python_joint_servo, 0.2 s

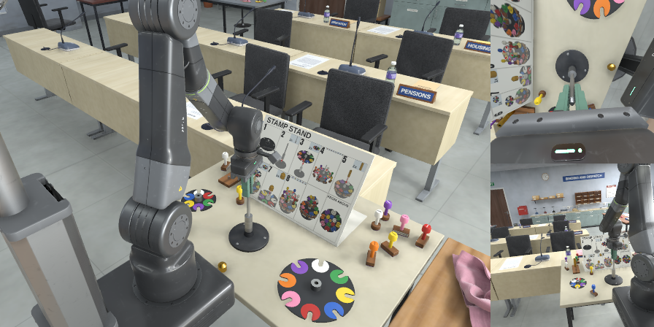R joints -19 24 116 0 40 91, 384 43 186, 0 0 -100, -95 -30 0, 10. Torso joints 524. Base. Camera -223 -562 850, 59 59 -55, 70 -71 -2
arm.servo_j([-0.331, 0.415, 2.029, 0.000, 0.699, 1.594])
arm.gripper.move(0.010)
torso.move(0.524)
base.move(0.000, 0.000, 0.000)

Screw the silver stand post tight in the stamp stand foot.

arm.servo_j([-0.327, 0.418, 2.024, 0.002, 0.701, 2.130])
arm.gripper.move(0.000)
